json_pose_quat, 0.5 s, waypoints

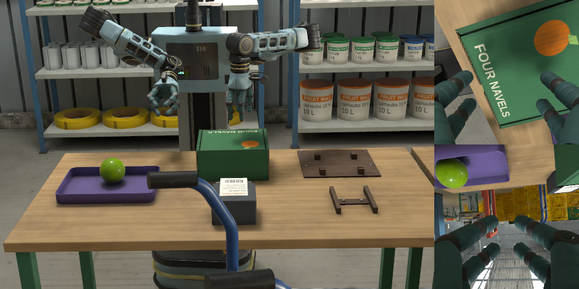R 495 -41 196, 92 2 -38, 0 100 7, 17, tips 19 -17 131, 19 16 131, -19 16 131, -19 -16 131. L 487 212 182, 3 -1 -100, 98 -20 3, 73, tips 19 45 131, 19 -45 131, -19 -45 131, -19 45 131. Base. Camera 2316 378 792, -92 -12 -36, -12 99 -3
{"right": {"position": [0.495, -0.041, 0.196], "rotation": [0.555, 0.020, 0.831, 0.026], "gripper": 0.017, "thumb": [0.019, -0.017, 0.131], "index": [0.019, 0.016, 0.131], "middle": [-0.019, 0.016, 0.131], "ring": [-0.019, -0.016, 0.131]}, "left": {"position": [0.487, 0.212, 0.182], "rotation": [0.011, 0.774, 0.633, 0.008], "gripper": 0.073, "thumb": [0.019, 0.045, 0.131], "index": [0.019, -0.045, 0.131], "middle": [-0.019, -0.045, 0.131], "ring": [-0.019, 0.045, 0.131]}, "base": [0.000, 0.000, 0.000]}

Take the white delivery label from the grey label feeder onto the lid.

{"right": {"position": [0.494, -0.041, 0.197], "rotation": [0.556, 0.020, 0.831, 0.026], "gripper": 0.018, "thumb": [0.019, -0.016, 0.131], "index": [0.019, 0.018, 0.131], "middle": [-0.019, 0.017, 0.131], "ring": [-0.019, -0.017, 0.131]}, "left": {"position": [0.487, 0.212, 0.184], "rotation": [0.012, 0.777, 0.629, 0.009], "gripper": 0.074}, "base": [0.003, 0.000, 0.010]}
